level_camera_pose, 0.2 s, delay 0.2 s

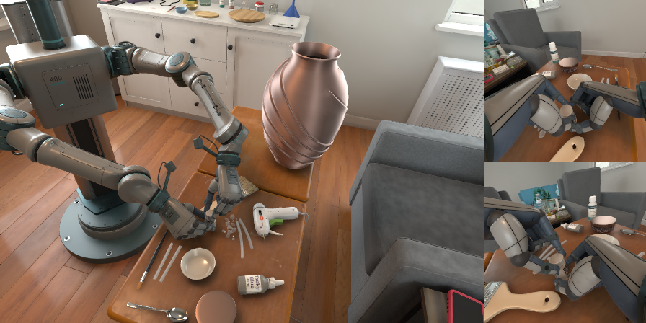R -56 644 480, 65 68 34, 47 -1 -88, 8, tips 15 26 122, 15 66 123, 7 32 73, -8 28 67, -17 31 58. L -51 606 484, -43 87 -23, -47 0 88, 5, tips 16 -29 122, 15 -65 123, 7 -33 71, -8 -29 65, -17 -31 57. Camera 661, 4 65 76, 100 -5 0
R486661370565568534547499412008t500500500i500500500m500500500r500500500l500500500 L487652371457587477453500588005t500500500i500500500m500500500r500500500l500500500

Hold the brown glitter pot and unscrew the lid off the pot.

R486661370565568534547499412000t501503500i500498500m500502503r500501501l500500504 L487652371457587477453500588013t500505499i500493500m500499502r500500502l500500502
